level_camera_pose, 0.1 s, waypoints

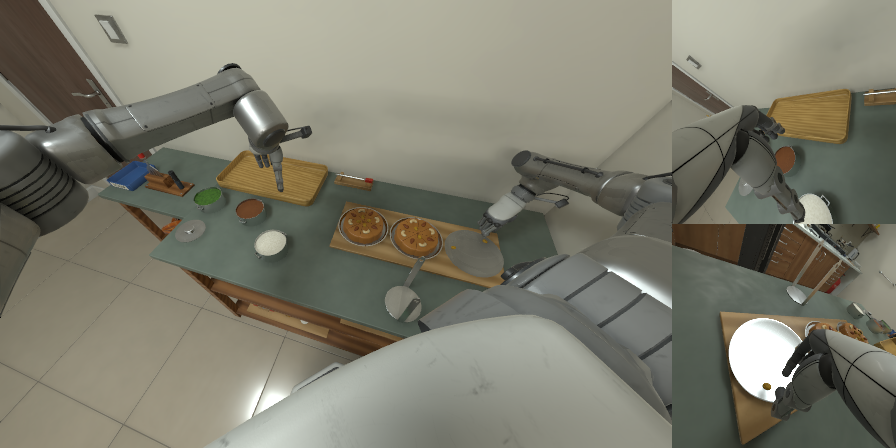R 545 639 474, 10 99 5, -89 11 -44, 8, tips 17 34 123, 18 68 124, 7 47 80, -11 44 71. L -174 415 518, 0 100 0, 46 0 -89, 104, tips 9 10 133, 25 -112 135, 7 -113 135, -11 -113 131. Base. Camera 1504, 0 78 63, 100 0 0
R636660368510599505411511456008t500500500i500500500m500500500r500500500 L457604380500600500546500411104t500500500i500500500m500500500r500500500 B500500500

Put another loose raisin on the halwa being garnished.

R637667367510599505411511456008i501500501 L457603380500600500546500411104
